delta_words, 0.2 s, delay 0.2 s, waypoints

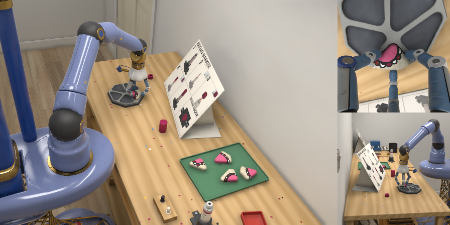R -51 1020 1364, 1 100 0, 65 -1 76, 49, tips 0 -36 146, 29 17 146, -25 14 146. Base. Camera 1053, 7 64 77, 99 -10 0

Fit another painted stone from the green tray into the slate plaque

R right 7 up 47 near 12 cw 1 open 11t500497500i503502500m493504500 B500500500
